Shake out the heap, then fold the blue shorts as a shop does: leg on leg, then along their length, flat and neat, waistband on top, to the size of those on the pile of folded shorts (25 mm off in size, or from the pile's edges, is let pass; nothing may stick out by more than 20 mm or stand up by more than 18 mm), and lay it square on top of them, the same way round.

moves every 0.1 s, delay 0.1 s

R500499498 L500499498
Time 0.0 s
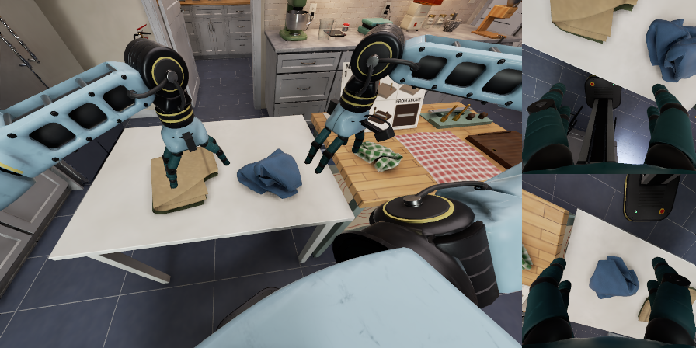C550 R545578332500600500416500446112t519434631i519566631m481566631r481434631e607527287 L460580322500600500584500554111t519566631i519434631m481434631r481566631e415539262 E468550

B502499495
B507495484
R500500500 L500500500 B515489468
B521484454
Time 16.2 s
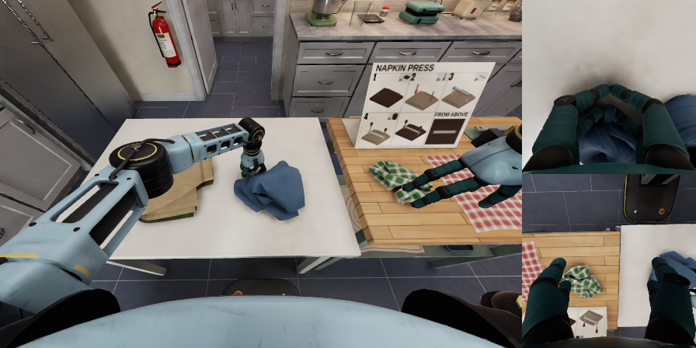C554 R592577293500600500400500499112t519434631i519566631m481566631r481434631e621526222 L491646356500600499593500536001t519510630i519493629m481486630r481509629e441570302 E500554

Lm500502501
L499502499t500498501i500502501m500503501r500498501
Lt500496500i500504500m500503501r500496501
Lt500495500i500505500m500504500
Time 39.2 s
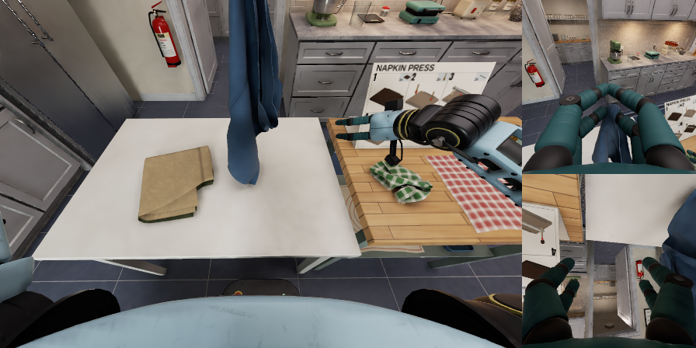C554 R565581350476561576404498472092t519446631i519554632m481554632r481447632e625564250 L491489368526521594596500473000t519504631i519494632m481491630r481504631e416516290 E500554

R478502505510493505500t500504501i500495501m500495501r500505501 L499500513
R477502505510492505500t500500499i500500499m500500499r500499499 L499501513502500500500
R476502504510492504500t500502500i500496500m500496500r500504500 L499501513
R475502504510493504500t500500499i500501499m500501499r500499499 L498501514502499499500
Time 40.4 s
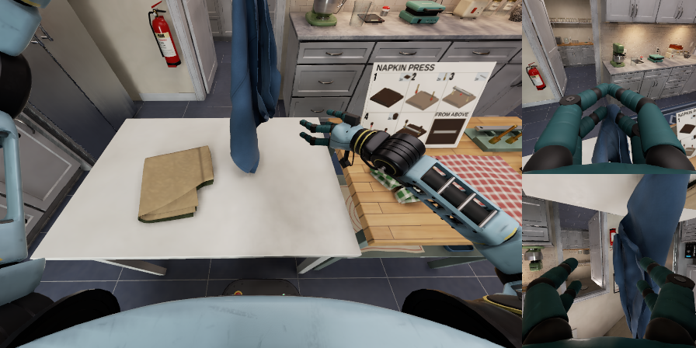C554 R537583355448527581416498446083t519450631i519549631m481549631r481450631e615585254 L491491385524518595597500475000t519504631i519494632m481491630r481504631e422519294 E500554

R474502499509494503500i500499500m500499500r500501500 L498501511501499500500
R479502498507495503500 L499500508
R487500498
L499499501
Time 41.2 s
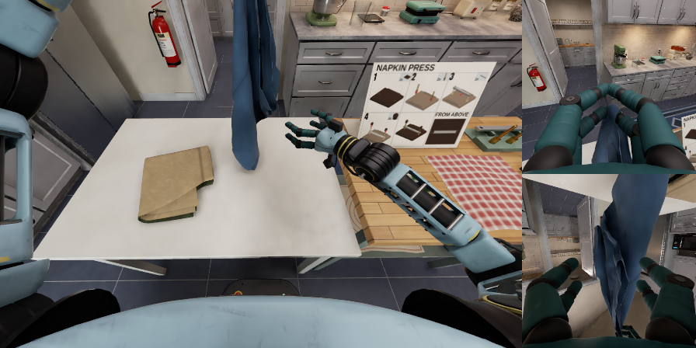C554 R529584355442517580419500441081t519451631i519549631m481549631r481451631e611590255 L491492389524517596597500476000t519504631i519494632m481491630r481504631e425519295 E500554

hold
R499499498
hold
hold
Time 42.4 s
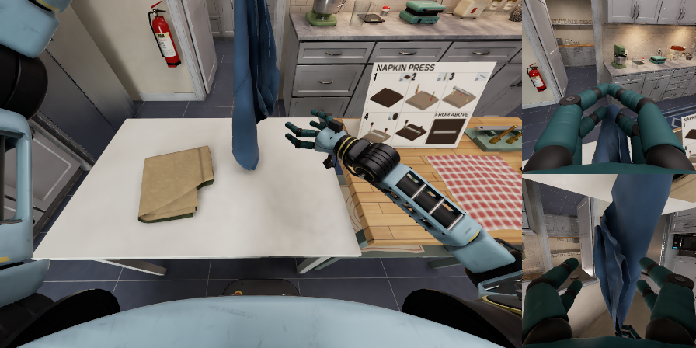C554 R529584354442517580419500441081t519451631i519549631m481549631r481451631e611590255 L491492389524517596597500476000t519504631i519494632m481491630r481504631e425519295 E500554

hold
hold
hold
hold
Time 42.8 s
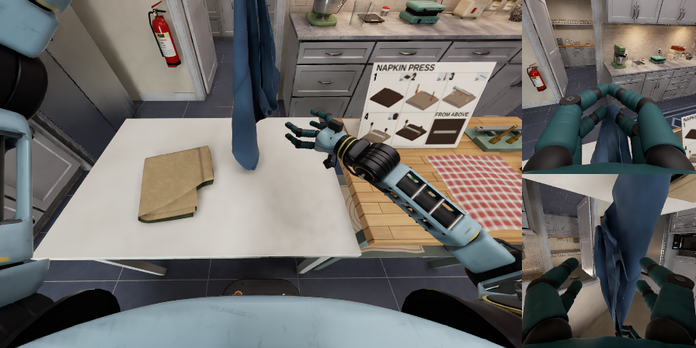C554 R529584354442517580419500441081t519451631i519549631m481549631r481451631e611590255 L491492389524517596597500476000t519504631i519494632m481491630r481504631e425519295 E500554

hold
hold
hold
hold
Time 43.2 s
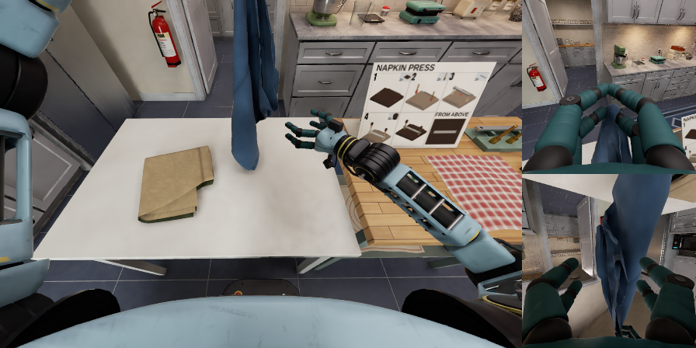C554 R529584354442517580419500441081t519451631i519549631m481549631r481451631e611590255 L491492389524517596597500476000t519504631i519494632m481491630r481504631e425519295 E500554

hold
hold
hold
hold
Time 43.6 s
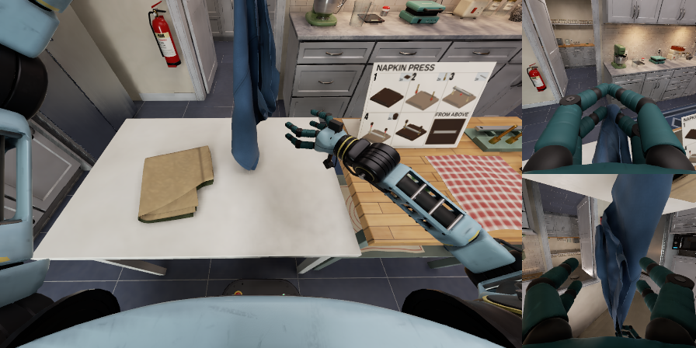C554 R529584354442517580419500441081t519451631i519549631m481549631r481451631e611590255 L491492389524517596597500476000t519504631i519494632m481491630r481504631e425519295 E500554

hold
hold
hold
hold
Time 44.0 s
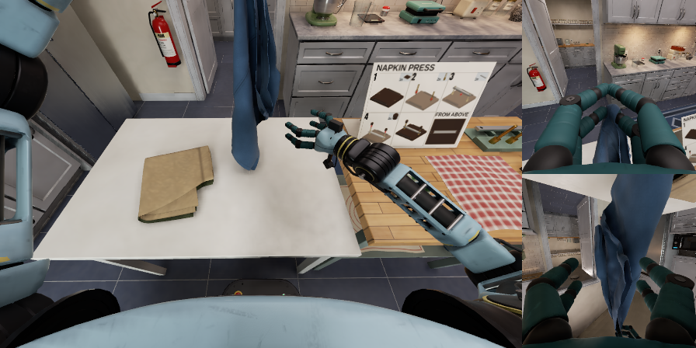C554 R529584354442517580419500441081t519451631i519549631m481549631r481451631e611590255 L491492389524517596597500476000t519504631i519494632m481491630r481504631e425519295 E500554

hold
hold
hold
hold
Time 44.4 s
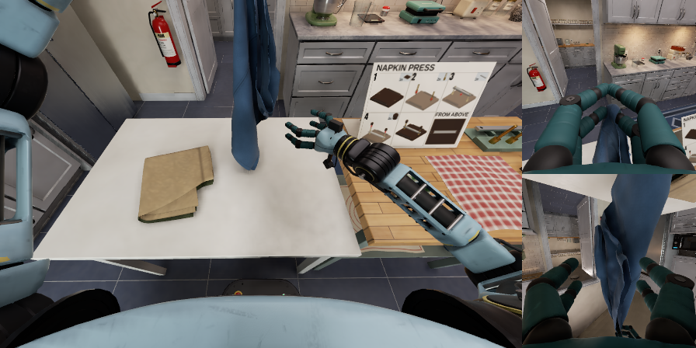C554 R529584354442517580419500441081t519451631i519549631m481549631r481451631e611590255 L491492389524517596597500476000t519504631i519494632m481491630r481504631e425519295 E500554

hold
hold
hold
hold
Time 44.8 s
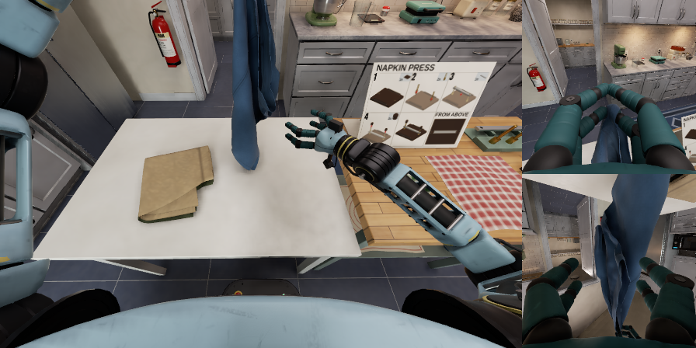C554 R529584354442517580419500441081t519451631i519549631m481549631r481451631e611590255 L491492389524517596597500476000t519504631i519494632m481491630r481504631e425519295 E500554

hold
hold
hold
hold
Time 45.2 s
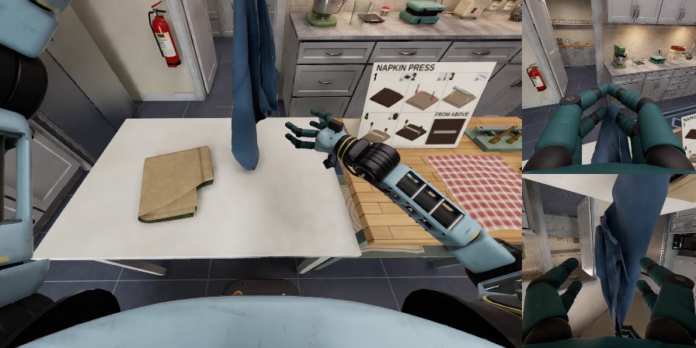C554 R529584354442517580419500441081t519451631i519549631m481549631r481451631e611590255 L491492389524517596597500476000t519504631i519494632m481491630r481504631e425519295 E500554

hold
hold
hold
hold
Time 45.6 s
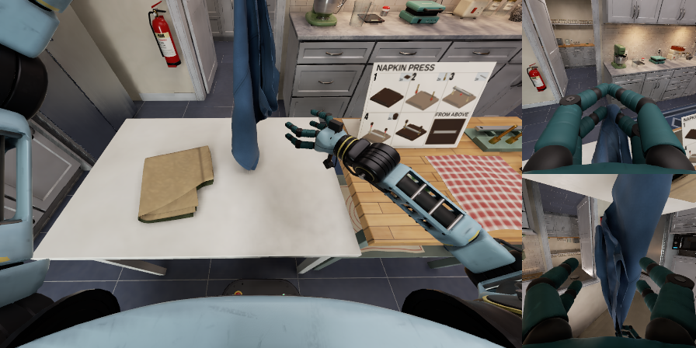C554 R529584354442517580419500441081t519451631i519549631m481549631r481451631e611590255 L491492389524517596597500476000t519504631i519494632m481491630r481504631e425519295 E500554

hold
hold
hold
hold
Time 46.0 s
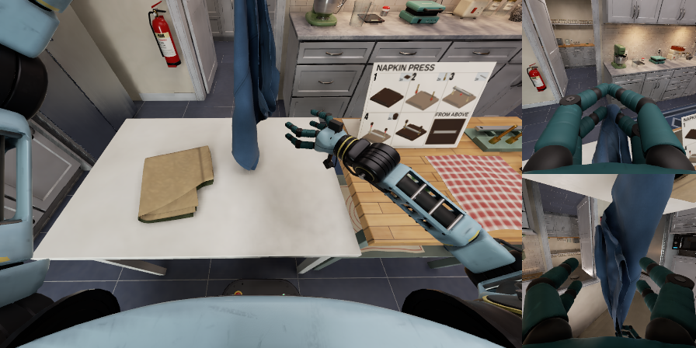C554 R529584354442517580419500441081t519451631i519549631m481549631r481451631e611590255 L491492389524517596597500476000t519504631i519494632m481491630r481504631e425519295 E500554

hold
hold
R495497500501500499500t500501500i500499500m500499500r500501500
R490495503501499497500t500504501i500493501m500493501r500507501
R485492506501499496500t500504500i500496500m500496500r500504500
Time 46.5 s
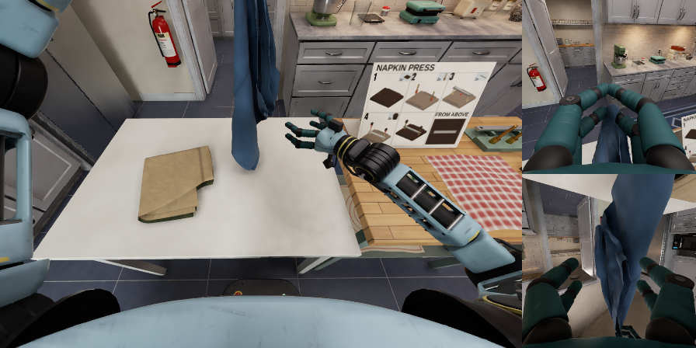C554 R528583355442517580419501441080t519452631i519548631m481548631r481452631e610591256 L491492389524517596597500476000t519504631i519494632m481491630r481504631e425519295 E500554

R481490508502499494500t500506500i500490500m500490500r500510500
R479489508502499494500t500503500i500498500m500498500r500503500
R477488508502499493500t500506500i500490500m500490500r500510500
R477488508502499493500t500514498i500479497m500479497r500520497e484499526
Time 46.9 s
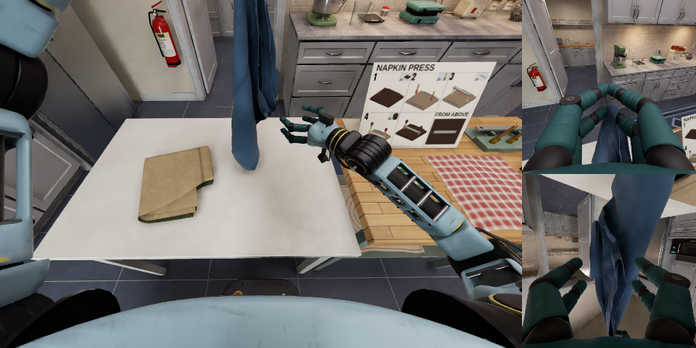C554 R522580358442520579420507440067t519457631i519541631m481541631r481459631e605593264 L491492389523517596597500476000t519504631i519494632m481491630r481504631e425519295 E500554

R478488508502498493500t500503500i500495500m500495500r500505500
R478488509502498494500t500499500i500504500m500504500r500496500
R479488509502498494500t500498501i500507501m500507501r500493501
R481489507502499495500t500501500
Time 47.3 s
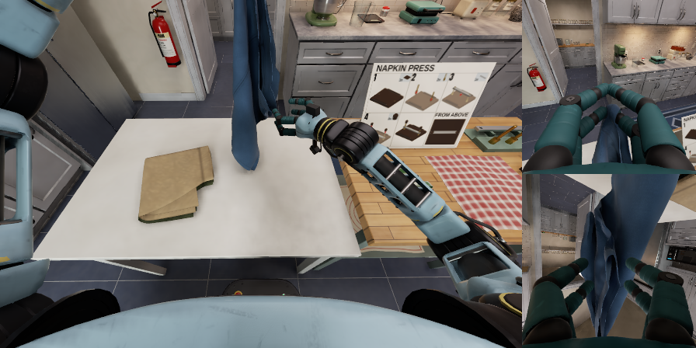C554 R514577361442522579422515439055t519463631i519534631m481534631r481466631e599592272 L491492389523517596597500476000t519504631i519494632m481491630r481504631e425519295 E500554

R485492505502499495500
R491495502
R496497500
hold
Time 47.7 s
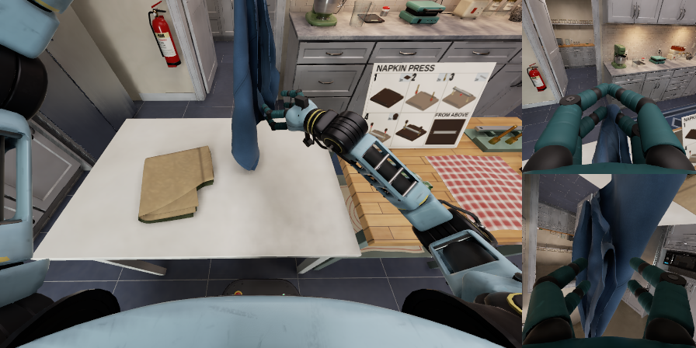C554 R510574363443524578424520438055t519464631i519536631m481536631r481464631e596592276 L491492389523517596597500476000t519504631i519494632m481491630r481504631e425519294 E500554

hold
hold
hold
hold
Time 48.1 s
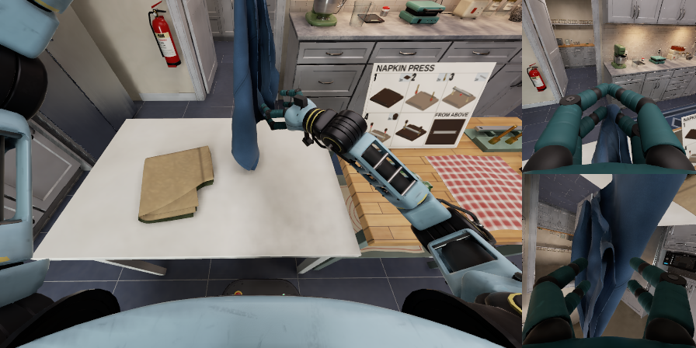C554 R509574363443524578424520438055t519464631i519536631m481536631r481464631e596592276 L491492389524517596597500476000t519504631i519494632m481491630r481504631e425519295 E500554

hold
hold
hold
hold
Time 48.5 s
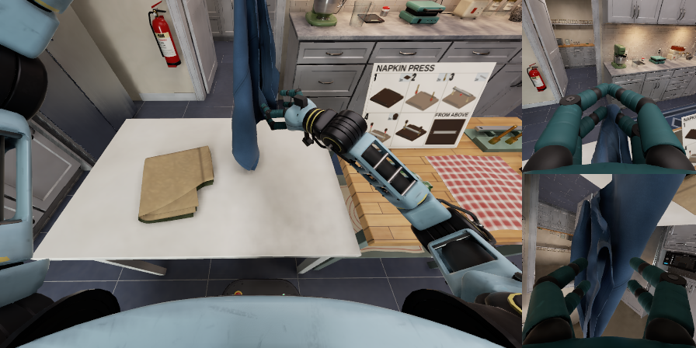C554 R510574363443524578424520438055t519464631i519536631m481536631r481464631e596592276 L491492389524517596597500476000t519504631i519494632m481491630r481504631e425519294 E500554

hold
R497500503
R494502507
R490503513
R488504517t500501500i500498500m500498500r500502500
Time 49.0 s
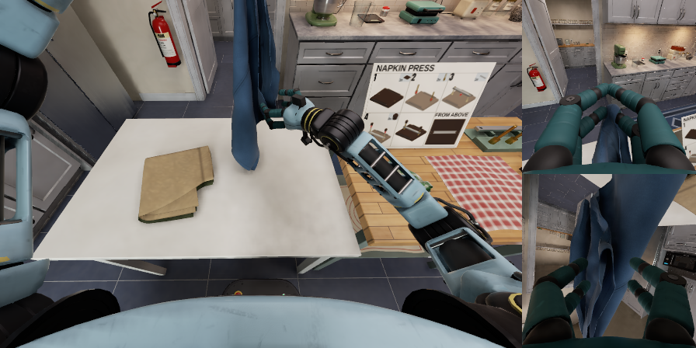C554 R508575366443524578424520438055t519464631i519536631m481536631r481464631e594592278 L491492389523517596597500476000t519504631i519494632m481491630r481504631e425519295 E500554

R487504519i500499500m500499500r500501500
R487505519
R488504516
R491503512
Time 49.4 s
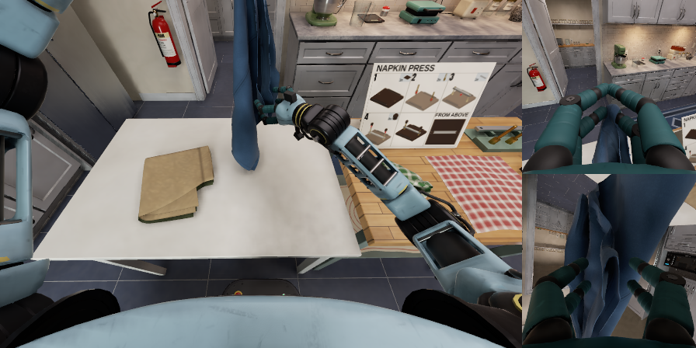C554 R503577373442524578424520438054t519465631i519535631m481535631r481465631e588592282 L491492389523517596597500476000t519504631i519494632m481491630r481504631e425519294 E500554

R494501507e494497507
hold
hold
hold
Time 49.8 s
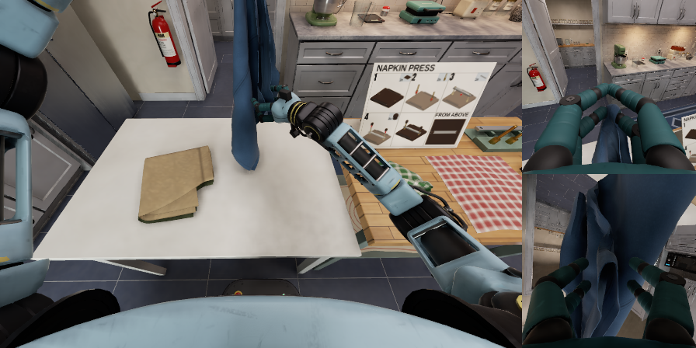C554 R502577375443524578424520438054t519465631i519535631m481535631r481465631e586592284 L491492389524517596597500476000t519504631i519494632m481491630r481504631e425519294 E500554

hold
Rt500505500i500495500m500495500r500505500
Rt500512500i500488500m500488500r500512500
Rt500504500i500497500m500497500r500503500
Rt500510497i500484496m500484496r500516496
Rt500503499i500496499m500496499r500504499
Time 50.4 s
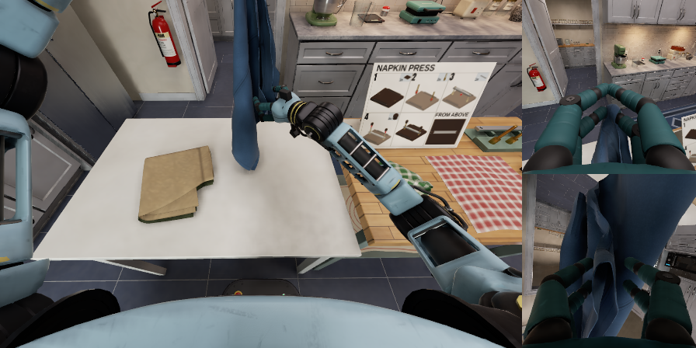C554 R502577375443524578424520438039t519473631i519528631m481528631r481472631e586591284 L491492389524517596597500476000t519504631i519494632m481491630r481504631e425519294 E500554

Rt500512497i500483495m500483495r500517495
Rt500501501i500501501m500501501r500499501
Rt500503500i500494499m500494499r500506499
Rt500506499i500488497m500488497r500511497
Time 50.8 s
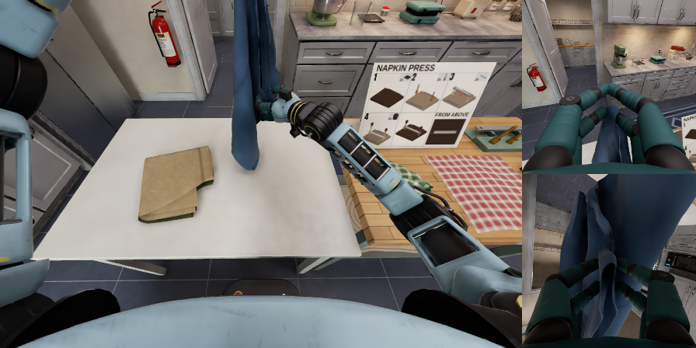C554 R502577375443524578424520438021t519481630i519517629m481517629r481482629e586591284 L491492389524517596597500476000t519504631i519494632m481491630r481504631e425519294 E500554

Rt500516494i500475489m500475489r500524489
Rt500522490i500469482m500469482r500531482
Rt500518491i500475485m500473484r500527484
hold
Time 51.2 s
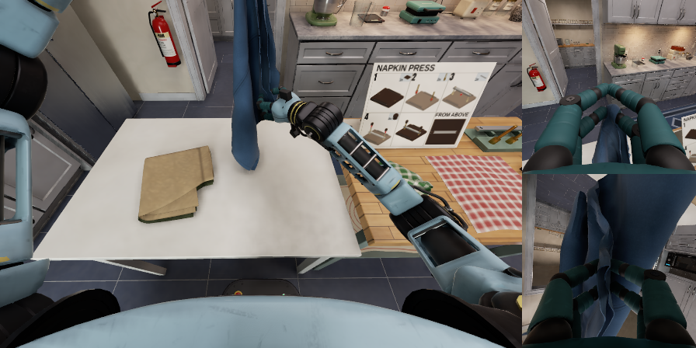C554 R502577375443524578424520438000t519489627i519505626m481508627r481492627e586591284 L491492389524517596597500476000t519504631i519494632m481491630r481504631e425519294 E500554

Rm500473483
Rt500519491r500528482
hold
Ri500476484m500472482
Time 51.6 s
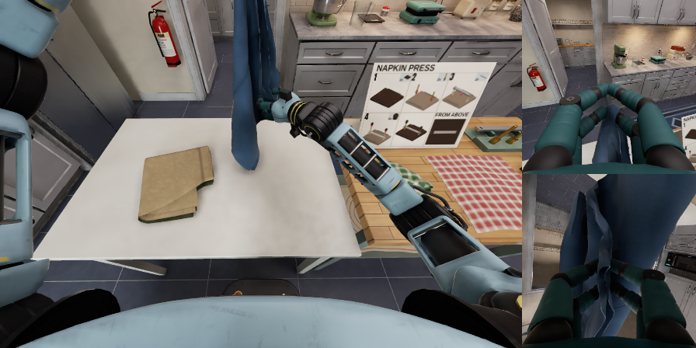C554 R502577375443524578424520438000t519488628i519505626m481508628r481492627e586591284 L491492389524517596597500476000t519504631i519494632m481491630r481504631e425519294 E500554

Ri500475484
hold
Rt500519490m500472481
Rr500529481
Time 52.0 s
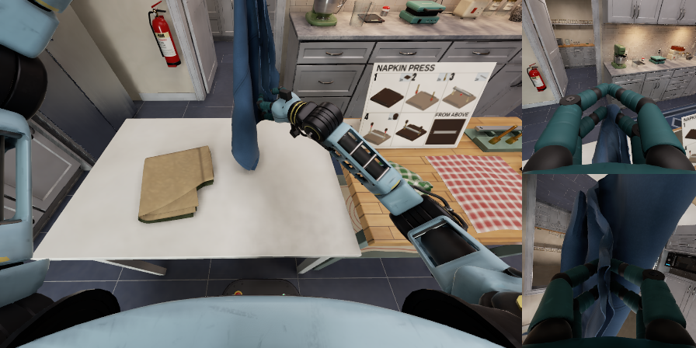C554 R502577375443524578424520438000t519488628i519505627m481508628r481491628e586591284 L491492389524517596597500476000t519504631i519494632m481491630r481504631e425519294 E500554

Ri500475483
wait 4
R500498498 L500497498
R500494498e499495500 L500493498e500493499
R500487498e499488500 L500487498e500486499
R500480498e499480500 L499479498e500479500
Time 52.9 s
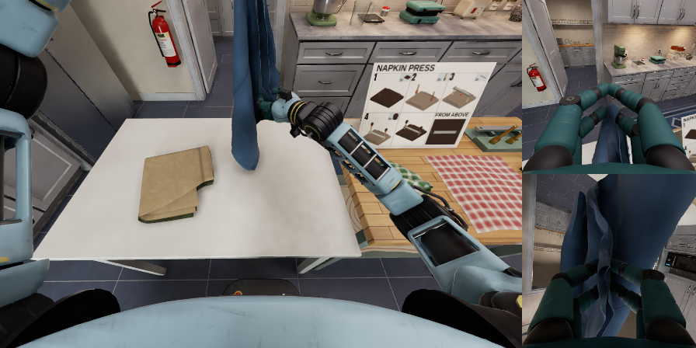C554 R502577375443524578424520438000t519488628i519505627m481508628r481492628e586591283 L491492389524517596597500476000t519504631i519494632m481491630r481504631e425518294 E500554

R500473498e499474501 L499473497e501476500
R500467499e499471503 L499467498e503472500
R500467499e499471503 L500467498e504472500
R499470499e499472502 L500469498e503473500
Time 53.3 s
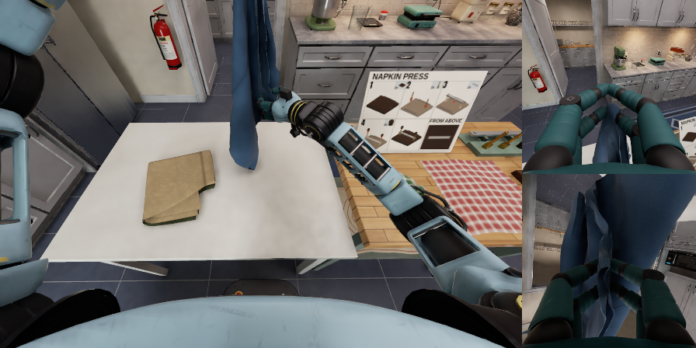C554 R502576375443524578424520438000t519488628i519505627m481508628r481492628e586590284 L491491389524517596597500476000t519504631i519494632m481491630r481504631e425517294 E500554

R499473499e499473501 L500473498e502475501
R500474498e499473501 L500473498e501475501
R500473498e500473500 L500473498e501475501
R500472498e500472501 L500472498e501473500
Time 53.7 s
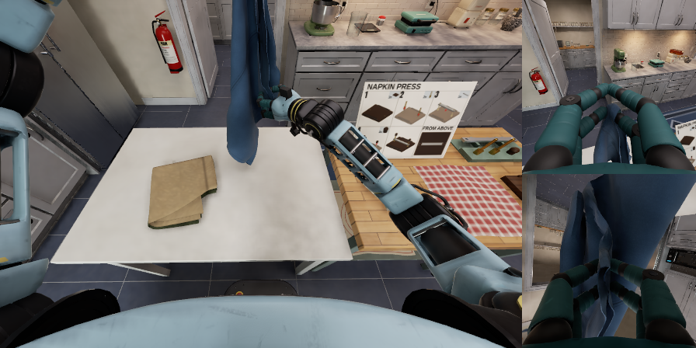C554 R502576375443524578424520438000t519488628i519505627m481508628r481492628e586590284 L491490389524517596597500476000t519504631i519494632m481491630r481504631e425517294 E500554

R500472498e499473501 L500472498e501474500
R500473499e499473501 L500472498e501474500
R500474499e499474501 L500473498e501475501
R499474499e499474501 L500474498e501475501
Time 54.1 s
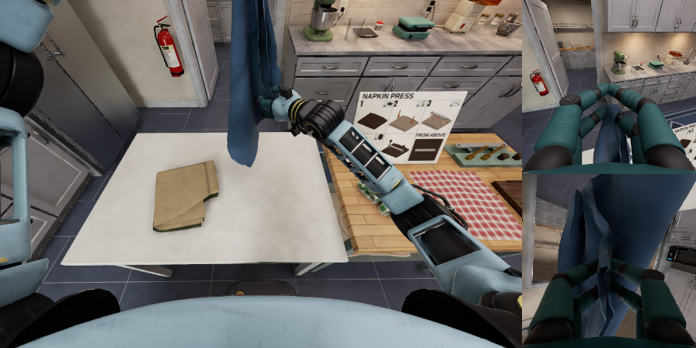C554 R502576375443524578424520438000t519488628i519505627m481508628r481492628e586590284 L491490389524517596597500476000t519504631i519494632m481491630r481504631e425517294 E500554

R499474498e499474501 L499474498e501476501
R500476498e499475500 L499476498e500477501
R500481498e500477499 L499481497e498479501
R500488498e500485499 L500488497e498487501
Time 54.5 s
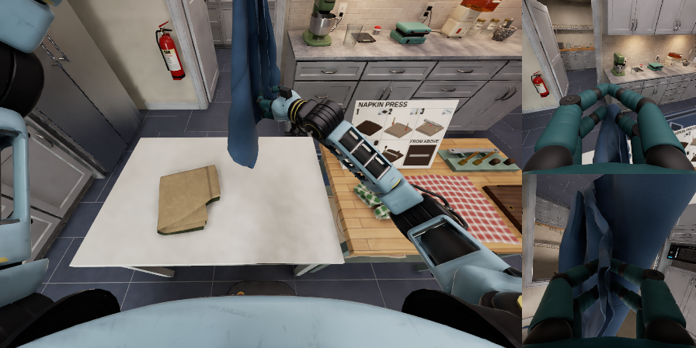C554 R502576375443524578424520438000t519488628i519505627m481508628r481492628e586590284 L491491389524517596597500476000t519504631i519494632m481491630r481504631e425517294 E500554

hold
hold
hold
hold
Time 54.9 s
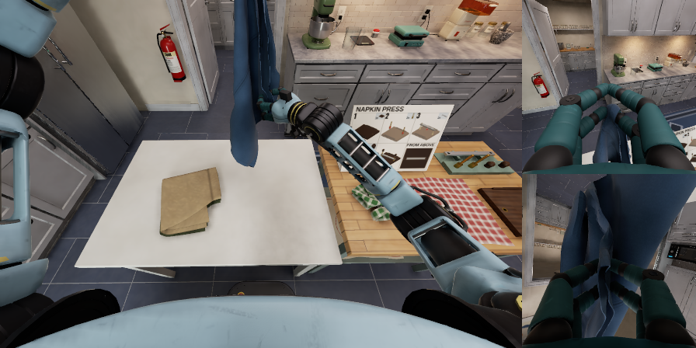C554 R502578375443524578424520438000t519488628i519505627m481508628r481492628e587592283 L491492389524517596597500476000t519504631i519494632m481491630r481504631e424519294 E500554

hold
hold
hold
R502498494498501499500 L499501500499500499500
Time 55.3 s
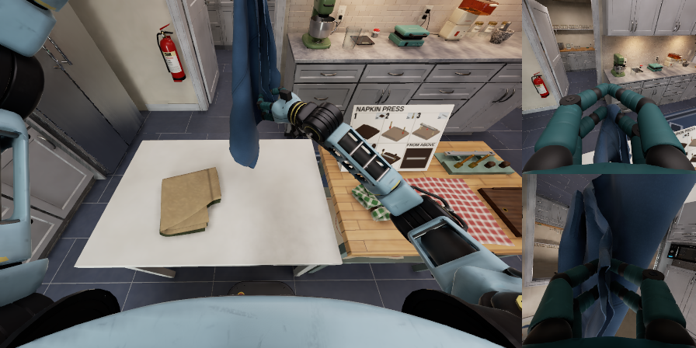C554 R502577375443524578424520438000t519488628i519505627m481508628r481492628e587592283 L491492388524517596597500476000t519504631i519494632m481491630r481504631e424519294 E500554

R506497488495502498500 L499505501497500498500
R510495481493503496500 L499509503495500496500
R512494476491504494500 L500511503494500495500
R513493474489505493500 L500513504493500495500
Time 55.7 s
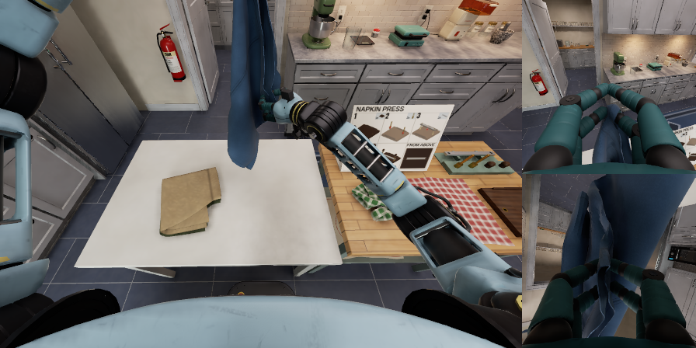C554 R505577371445530578423519439000t519488628i519505627m481508628r481492628e589591283 L491494390524520595597496476000t519504631i519494632m481491630r481504631e425520294 E500554

R513493473488505492500 L500514504493500495500
R513492474488505492500 L499515504492500495500
R513492474489504492500e507485507 L499514503492500494500
R513492474489504493500 L500515503492501494500
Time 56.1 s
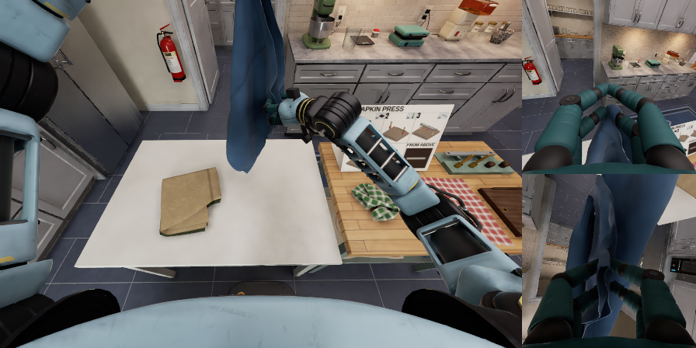C554 R509575362453545576421518441000t519488628i519505627m481508628r481492628e591587284 L491500392526527593597488477000t519504631i519494632m481491630r481504631e426521296 E500554

R513492474488504493500 L500515503493501494500
R513491475488505492500 L500515502493500495500
R512491476488505492500 L500515502493500495500
R512491476488505492500 L500516502492500495500
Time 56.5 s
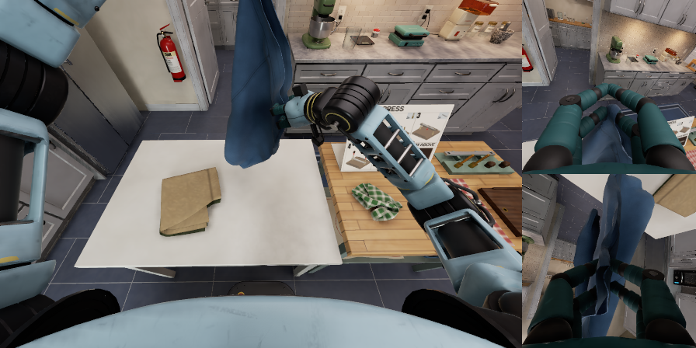C554 R514573353462559572419517443000t519488628i519505627m481508628r481492628e592582287 L491505393528534590595479478000t519504631i519494632m481491630r481504631e427523297 E500554

R511490476488505493500 L500517502492500494500
R511489477488505492500 L501517501492500494500
R511489477488505492500e499479512 L501517500492500494500
R511489478488504492500e503473511 L501518500492500495500
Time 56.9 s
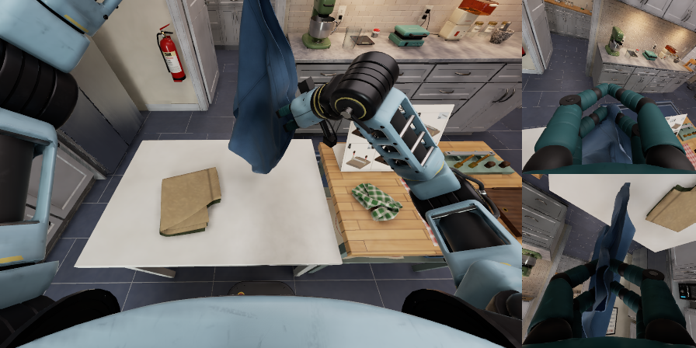C554 R519570346472571565418516446000t519488628i519505627m481508628r481492628e591577291 L491512395531540586594471480000t519504631i519494632m481491630r481504631e427526298 E500554

R511489478488504492500e505469510 L501518499492500495500
R511488479488505493500e502468510 L502518499492500495500
R511488479488505493500e503469508 L502519499492501494500
R510488479488505492500e500469508 L502519499493501494500
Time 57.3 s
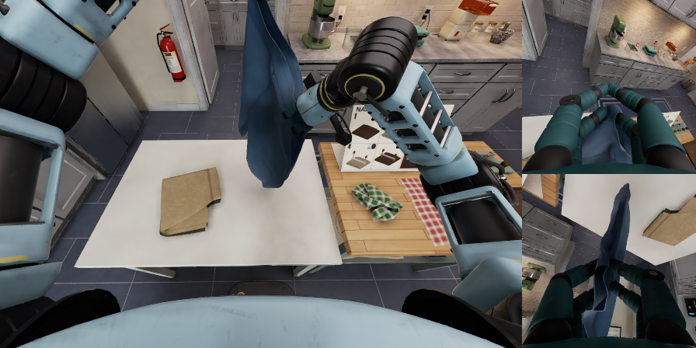C554 R523567338481581555416516448000t518488628i519505627m481508628r481492628e593566294 L492519395534546582591463483000t519504631i519494632m481491630r481504631e427528299 E500554

R510487480488505492500e499469507 L502519499493500494500
R509487481488505492500e498470506 L502520498492500495500
R509487481488505493500e501466503 L502520498492500495500
R509487481488505493500e505461499 L503521497492500495500e503507503
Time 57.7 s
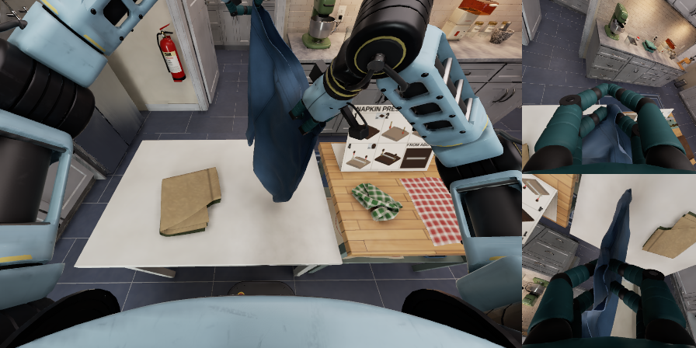C554 R527563332492589544415517451000t518488628i519505627m481508628r481492628e593555295 L493526395537551577589455487000t519504631i519494632m481491630r481504631e427531300 E500554

R510486481488505493500e506458496 L503521497492500494500e501510503
R510485482489505493500e505457494 L503521497492500494500
R509485483489505493500e503460493 L502521497492500494500
R508486483489505493500e501461492 L503522496493500495500
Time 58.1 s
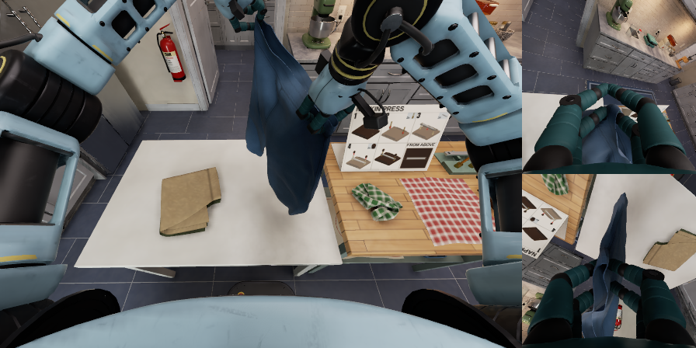C554 R530559325503595532413518453000t518488628i519505627m481508628r481492628e595541294 L494534395541555572585448491000t519504631i519494632m481491630r481504631e427535301 E500554

R507485484488505493500e499462491 L503523495493501495500
R507484485488504493500e497462490 L504523495492501495500
R507485485489504493500e496465489 L504523494492500494500
R506487487490504494500e495470490 L504519494493500495500
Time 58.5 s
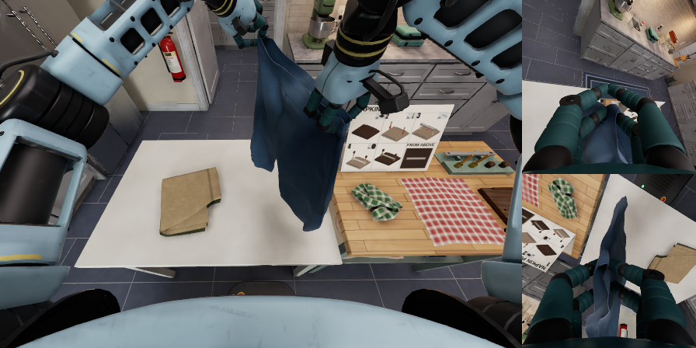C554 R534554320512598518413519456000t518488628i519505627m481508628r481492628e594527290 L496542394545559567582443496000t519504631i519494632m481491630r481504631e426539301 E500554

R504489490492503495500e495477492 L503516495495500496500
R502493493e496486496 L501509496
R501496496e498493498
hold
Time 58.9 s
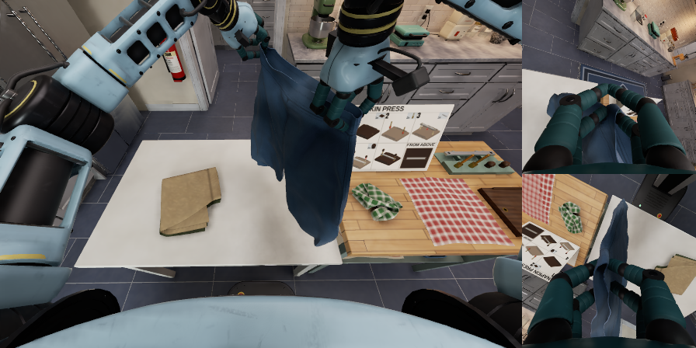C554 R535551317518598509412520457000t518488628i519505627m481508628r481492628e593521288 L497548393548561564579439499000t519504631i519494632m481491630r481504631e426541302 E500554

hold
hold
hold
hold
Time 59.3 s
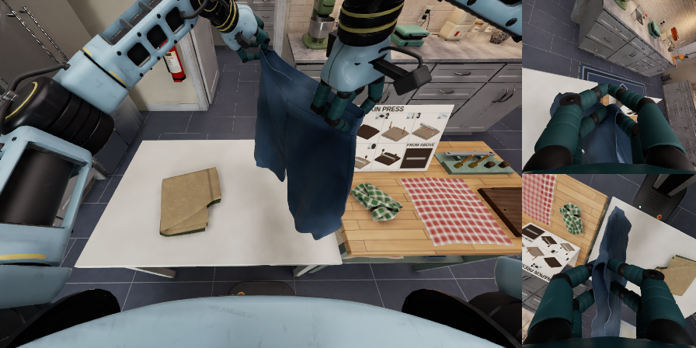C554 R535551317518598509412520457000t518488628i519505627m481508628r481492628e593521288 L497548393548561563579439499000t519504631i519494632m481491630r481504631e425541301 E500554

hold
hold
hold
hold
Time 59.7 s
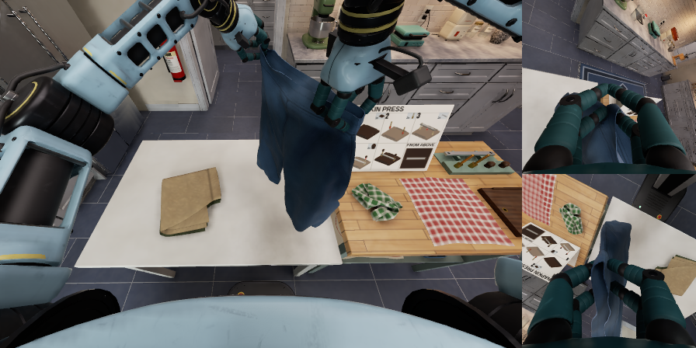C554 R535551317518598509412520457000t518488628i519505627m481508628r481492628e593521288 L497548393548561563579439499000t519504631i519494632m481491630r481504631e426541301 E500554

hold
hold
hold
hold
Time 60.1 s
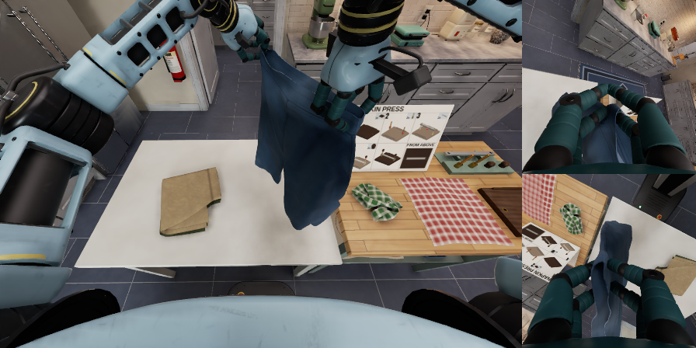C554 R535551317518598509412520457000t518488628i519505627m481508628r481492628e593521288 L497548393548561563579439499000t519504631i519494632m481491630r481504631e426541301 E500554

hold
hold
hold
hold
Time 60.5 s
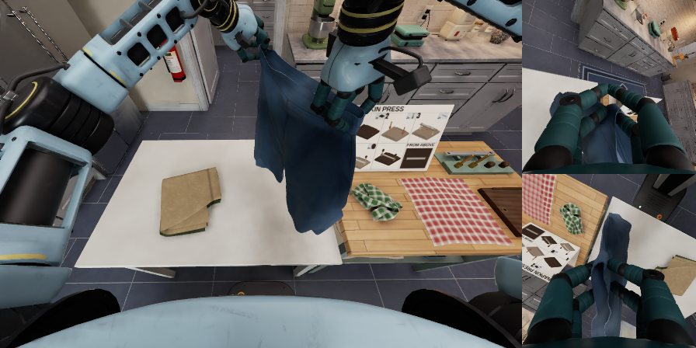C554 R535551317518598509412520457000t518488628i519505627m481508628r481492628e593521288 L497548393548561563579439499000t519504631i519494632m481491630r481504631e426541301 E500554

hold
hold
hold
hold
